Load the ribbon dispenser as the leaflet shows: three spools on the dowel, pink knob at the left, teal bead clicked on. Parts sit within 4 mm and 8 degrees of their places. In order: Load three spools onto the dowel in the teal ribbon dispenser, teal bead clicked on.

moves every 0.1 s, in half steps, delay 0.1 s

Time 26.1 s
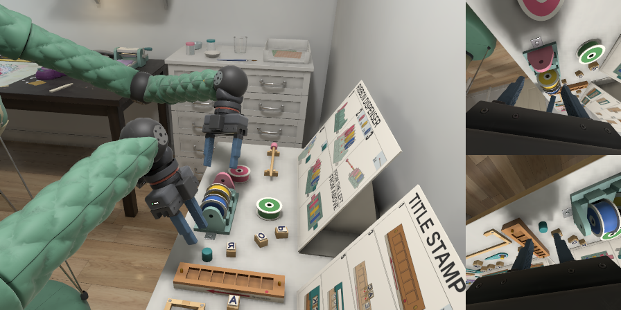C529 R485619388544588484534500594041e415570280 L494611442490584447575472440074e419596563

L498490531517524477500
L498490531517522477500
L499490533518524476500
L499494533518524476500
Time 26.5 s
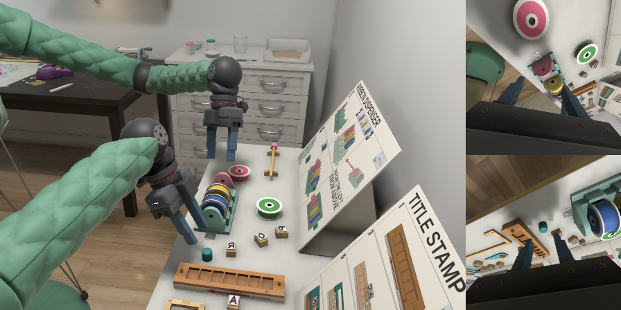C529 R485619388544588484534500594041e415570280 L495609449498591459558468425074e420589568

L499492533518522476500
L499496533517522477500
L501494534518524476500
L501496534518524476500
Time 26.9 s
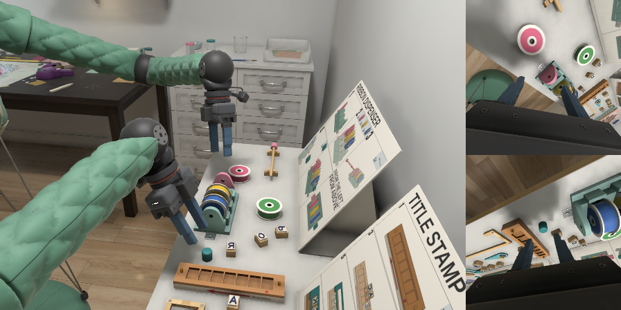C529 R485619388544588484534500594041e415570280 L495609456509595471537470412074e420583574

L502498532516524474500
L505502532516522474500
L505506530518522476500
L505508527518524476500
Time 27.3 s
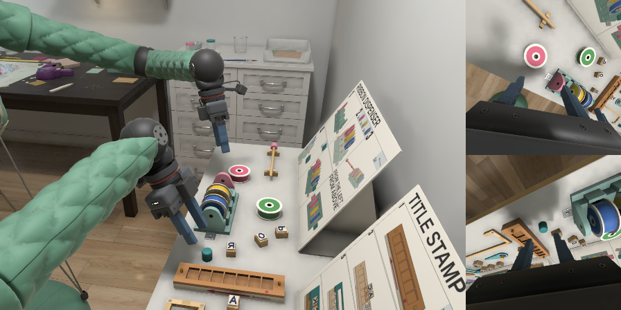C529 R485619388544588484534500594041e415570280 L496609463523595480516476404074e418578580

L508514524517524477500e492498511
L510518518517522477500
L510520510518522476500
L513518507516522474500
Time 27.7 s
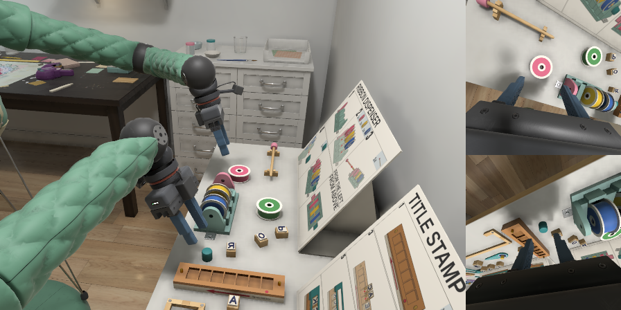C529 R485619388544588484534500594041e414570280 L499613467537592487495488401074e416577583

L510520504515520478500
L507520501512516484500
L507516498507510490500
L506512500
